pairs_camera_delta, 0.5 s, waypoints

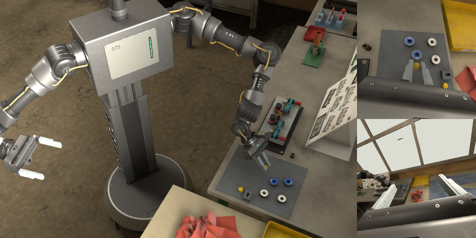R -403 127 1237, 96 21 -16, -26 75 -61, 110. L 361 194 1653, 52 81 26, -65 57 -50, 17. Camera 1435, -5 -68 -73

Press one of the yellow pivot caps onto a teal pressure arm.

R: position x=+1 y=-1 z=+0 rotation rx=+0.0 ry=+0.0 rz=+0.1 | L: position x=+81 y=-161 z=+90 rotation rx=+0.2 ry=-11.2 rz=-10.5 grip=-17
